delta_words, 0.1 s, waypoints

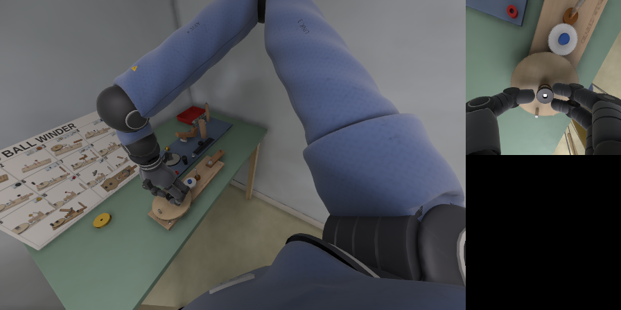R -233 512 296, 0 100 -1, 96 0 -26, 28, tips 0 -26 158, 15 24 161, -15 24 160. Base. Camera 578, 0 70 71, 100 0 0

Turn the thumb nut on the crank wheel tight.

R right 0 ccw 14 close 1t500501500i500500500m500501500
